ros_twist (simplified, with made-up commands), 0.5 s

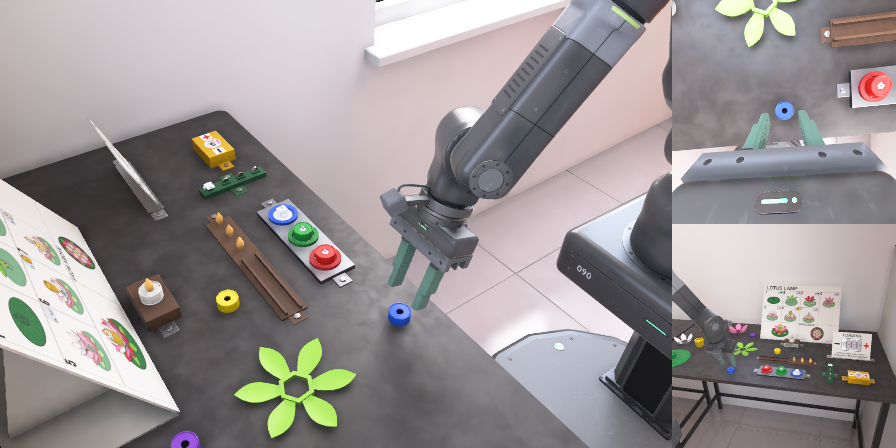R 459 -146 54, 33 1 -94, 3 -100 0, 42. Camera 847 291 668, -40 -64 -65, -85 53 0

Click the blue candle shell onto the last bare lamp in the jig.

twist: {linear: {x: 0.020, y: -0.001, z: -0.064}, angular: {x: 0.00, y: 0.00, z: 0.01}}
gripper: {position: 0.042}
